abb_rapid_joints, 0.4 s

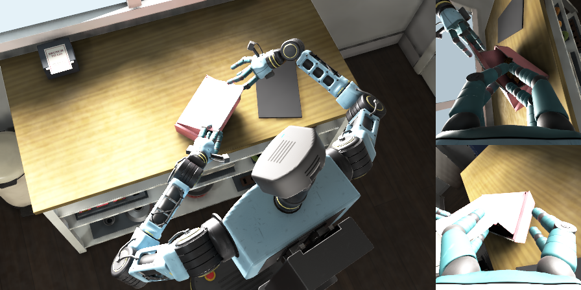R joints 33 53 -30 90 100 -64 64, 556 -218 170, 32 72 -61, 67 -63 -39, 75, tips 19 -46 131, 19 46 131, -19 46 131, -19 -45 131. L joints 21 38 -55 127 29 -43 26, 418 -45 152, 48 -74 -47, -45 25 -86, 0, tips 19 6 132, 19 -6 131, -19 -24 133, -19 3 129. Torso joints 705. Base. Camera -146 391 1600, 33 -27 -91, -54 -84 5
T_ROB_R: MoveAbsJ [33.0,53.0,-30.3,90.0,100.4,-63.6,64.2], vmax, fine, tool0;
T_ROB_R: g_MoveTo 74.9;
T_ROB_R: Set_thumb [18.5,-45.5,131.1];
T_ROB_R: Set_index [18.6,45.6,131.2];
T_ROB_R: Set_middle [-18.6,46.2,131.0];
T_ROB_R: Set_ring [-18.6,-44.5,131.5];
T_ROB_L: MoveAbsJ [21.4,37.6,-54.9,126.9,28.7,-42.5,26.2], vmax, fine, tool0;
T_ROB_L: g_MoveTo 0.0;
T_ROB_L: Set_thumb [18.9,5.9,131.6];
T_ROB_L: Set_index [18.6,-5.8,130.9];
T_ROB_L: Set_middle [-18.6,-24.4,133.4];
T_ROB_L: Set_ring [-18.6,3.1,129.1];
Set_torso [705.5];
Set_base [0.0,0.0,0.0];

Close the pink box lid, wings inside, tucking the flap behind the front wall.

T_ROB_R: MoveAbsJ [46.4,32.7,-40.5,74.2,92.1,-68.4,55.3], vmax, fine, tool0;
T_ROB_R: g_MoveTo 74.8;
T_ROB_R: Set_thumb [18.7,-45.4,131.4];
T_ROB_R: Set_index [18.6,45.4,131.2];
T_ROB_R: Set_middle [-18.6,46.5,131.5];
T_ROB_R: Set_ring [-18.6,-45.8,130.5];
T_ROB_L: MoveAbsJ [15.9,37.8,-58.2,121.5,22.3,-34.4,22.4], vmax, fine, tool0;
T_ROB_L: g_MoveTo 0.2;
T_ROB_L: Set_thumb [18.9,2.4,129.6];
T_ROB_L: Set_index [18.6,-2.5,129.1];
T_ROB_L: Set_middle [-18.6,-9.3,129.6];
T_ROB_L: Set_ring [-18.6,3.5,129.3];
Set_base [-0.1,0.1,0.0];
